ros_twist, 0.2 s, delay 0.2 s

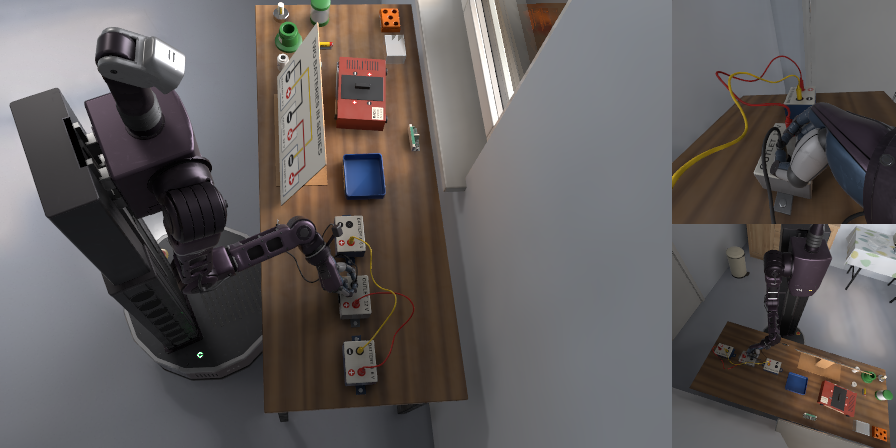R 369 -304 71, 68 -34 -65, -45 -89 -1, 3, tips 14 26 91, 16 46 92, 5 38 52, -8 37 47, -18 36 43. Base. Camera 57 -622 1503, 22 31 -92, 90 -43 7

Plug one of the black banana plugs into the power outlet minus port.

twist: {linear: {x: 0.000, y: -0.001, z: -0.002}, angular: {x: 0.00, y: 0.00, z: 0.00}}
gripper: {position: 0.000}
thumb: {thumb_x: 0.007, thumb_y: 0.025, thumb_z: -0.023}
index: {index_x: 0.010, index_y: -0.020, index_z: -0.028}
middle: {middle_x: 0.000, middle_y: 0.000, middle_z: 0.000}
ring: {ring_x: 0.000, ring_y: 0.000, ring_z: 0.000}
little: {little_x: 0.000, little_y: 0.000, little_z: 0.000}
cmd_vel: {linear: {x: 0.000, y: 0.000}, angular: {z: 0.00}}
